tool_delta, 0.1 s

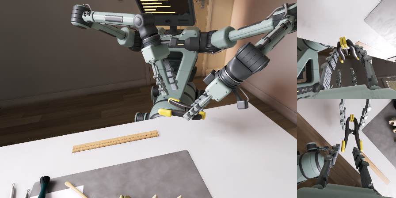R 53 320 596, 30 91 -30, -69 0 -72, 44. L 125 369 517, -49 82 30, -53 -1 -85, 55. Camera 476, -4 52 85, 100 7 0

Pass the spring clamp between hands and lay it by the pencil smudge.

R488526463500500500500 L500496505497500495487
